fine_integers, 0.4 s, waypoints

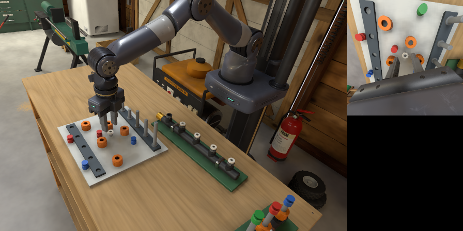R 691 2 60, -1 0 -100, -92 -39 1, 34. Base. Camera 928 588 577, -53 -60 -60, -79 60 10
69079,186,5967,26089,-17352,-90,3368,0,0,0

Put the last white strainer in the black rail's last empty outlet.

69033,260,3575,26123,-17321,-49,3368,2,5,0
